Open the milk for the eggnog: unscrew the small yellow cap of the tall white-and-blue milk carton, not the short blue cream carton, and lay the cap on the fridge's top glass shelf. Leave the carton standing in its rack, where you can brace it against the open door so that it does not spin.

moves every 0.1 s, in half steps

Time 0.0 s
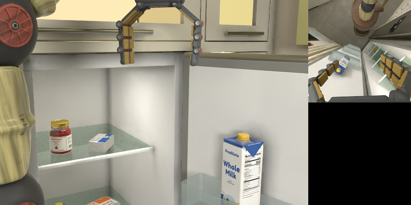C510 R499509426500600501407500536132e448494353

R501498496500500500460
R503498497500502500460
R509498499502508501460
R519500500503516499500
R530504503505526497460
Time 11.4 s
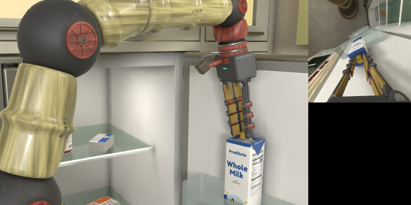C510 R549547447519598509460500591026e464497368

R499500496499418502500
R499500497499418502500
R499500497500420500500
R499500497500420500500
R499500497499418502500
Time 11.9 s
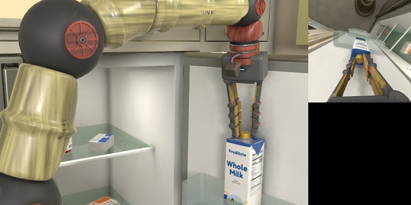C510 R550547446510598519410501543026e465497366

R500500500499418502500
R500500500499422502500
R498500499499426502510
R496500499499444502500
R496500499499462502514
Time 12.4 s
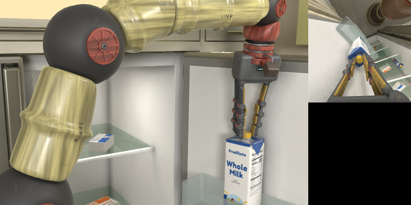C510 R551547446497598520401500485026e471499369

R494500498500482500500
hold
hold
hold
hold
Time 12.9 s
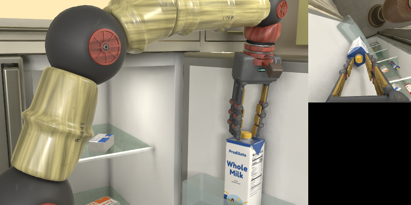C510 R550547447496598520402500480040e472499370

hold
R497496497500510500500
R496496499500522500500
R494494498500542500500
R492494498500558500500
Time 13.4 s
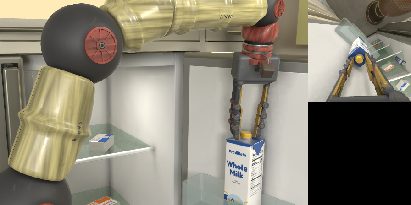C510 R551547447500598520400500500040e471499369

R492492498501570498500
R492492499501574498500
R494494500500576500500
R494496500500576500500
R496498501500578500500
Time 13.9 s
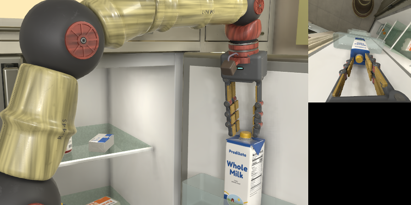C510 R550547447513598516421500561040e465498367

R496498501501576498500
R496498499501574498500
R494498498500568500475
R496496499500554500500
R496498499500536500460
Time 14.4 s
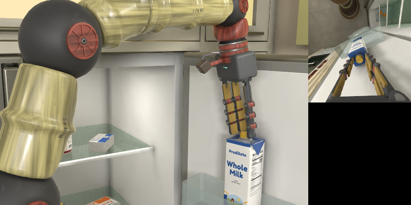C510 R549547447520598507466500594040e464498368

R499498497500518500500
hold
hold
hold
hold
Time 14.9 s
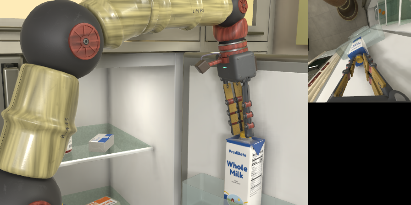C510 R549547447520598506470500596026e464498369

hold
hold
R497498497500498500500
R497498497500490500500
R497500497500478500500
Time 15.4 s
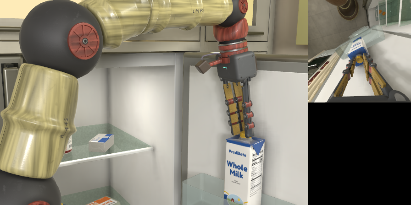C510 R549547447520598507466500594026e464498369

R497500497500458500500
R497500495500440500500
R499500496500428500500
R499500496499424502500
R499500497499424502500
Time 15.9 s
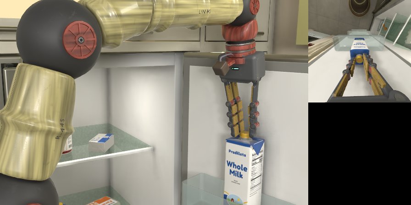C510 R550547447513598516422500562026e464497367

R499500497500424500500
R499500497500422500500
R499500497500422500500
R498500499499426502500
R498500499499430502500
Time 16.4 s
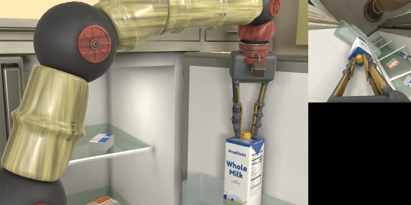C510 R550547446501598521400500502026e469499368

R496498499499446502500
R496496499500464500500
R494490498500482500500
R494484498
R494484498
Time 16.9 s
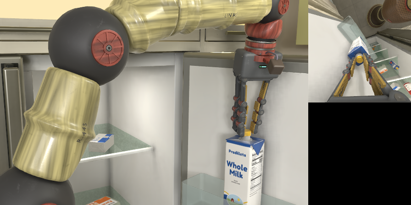C510 R551545447496598520402500479026e473500370

hold
hold
hold
R496488499
R494478498
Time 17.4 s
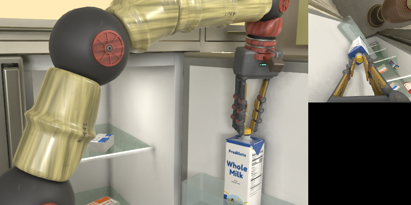C510 R551544447495598520402500480026e473500370

R485464495503500499500
R473452493
R451434501506498502500
R433422512508498502500
R416426528510498503500
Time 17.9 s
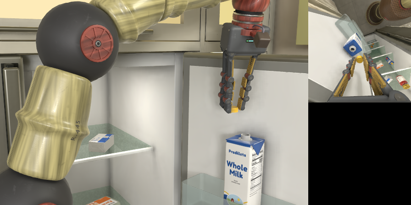C510 R541530448495597524402500479026e469498369

R404438539511498504500
R394462548515498507500
R391486551518498508500
R391512551518498510500
R394528550520498510500
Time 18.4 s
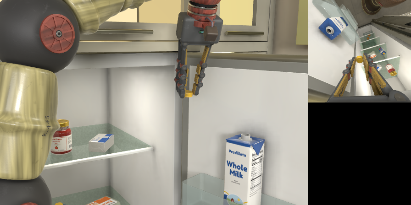C510 R514525460489593536403498477026e458496363

R398542549520500510500
R403548549518500510500
R405554547517500512500
R407558548517500512500
R409564549517500514500
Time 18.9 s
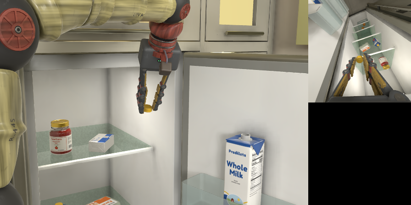C510 R490539474482585549403493477026e448495353

R411564549515498513500
R411566547513498512500
R413568548513500512500
R413570548513500512500
R415570550511498512500
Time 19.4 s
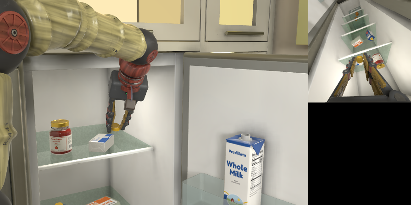C510 R468556487473577558404485475026e446496351

R417570551509498511500
R419572556505498510500
R422570561
R424566566499498504500
R429558570497498501500
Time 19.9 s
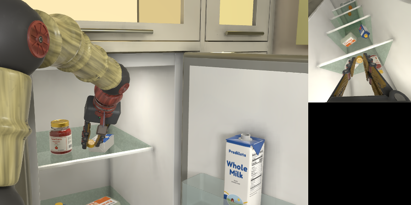C510 R447573503468575558406480473026e448497362

R437552572496498501500
R452542565496500499500
R467532552496500499500
R480524531499500497500
R488518517499500497500
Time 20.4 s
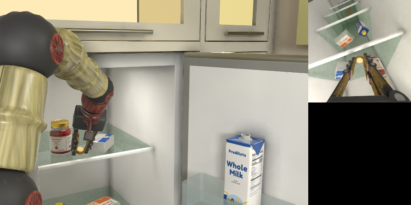C510 R437582517468577555406480473026e448501378

R496512505
R499508502
Re500492525
Re503490522
Re502492520
Re500490519
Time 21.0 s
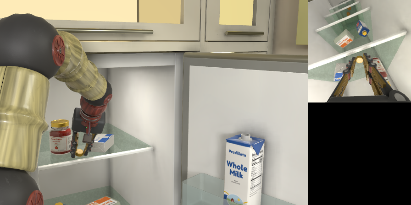C510 R436584518469578555406481474026e448501380

R502498501500500500500
hold
hold
R501500496500500500512
R501502496500500500518
hold
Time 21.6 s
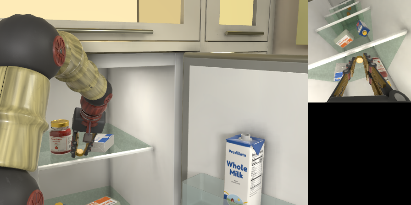C510 R436584519469578555406481473026e448501381

hold
hold
hold
hold
R502500494
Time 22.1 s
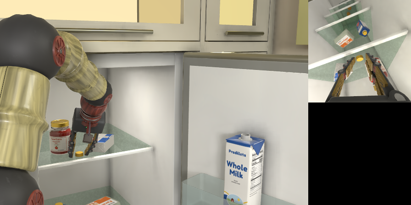C510 R436585519469578555405481474043e448501381

R503498490
R507494485
R512488475
R518482464
R525480453
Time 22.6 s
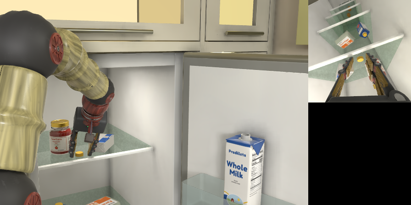C510 R438583514469578555406481473044e448500377

R533480443
R538480432
R543480424
R549480413
R555482406
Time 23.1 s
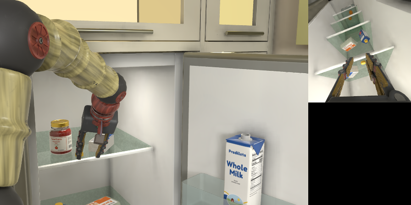C510 R449579496469577555406481473044e448498362

R554482410
R547482418
R538484434
R531488449
R522492465
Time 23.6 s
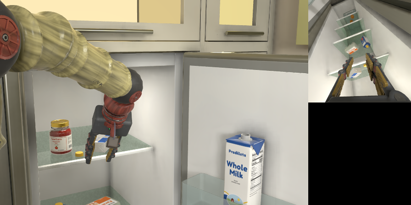C510 R458576480469577555406481473044e445497348

R514492477
R506494487
hold
hold
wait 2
R504498495
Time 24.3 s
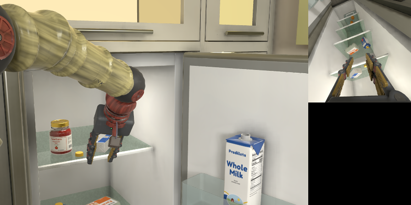C510 R460575478469578555405481473044e444497346

R506498494
hold
hold
hold
hold
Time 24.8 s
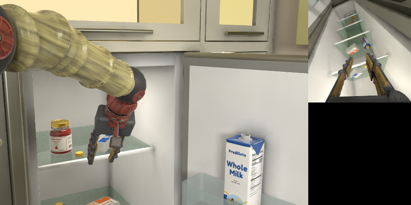C510 R460575477469578555405481473044e444497346

hold
hold
hold
hold
hold
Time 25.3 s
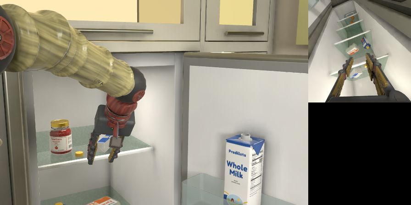C510 R460575477469578555405481473044e444497346

done
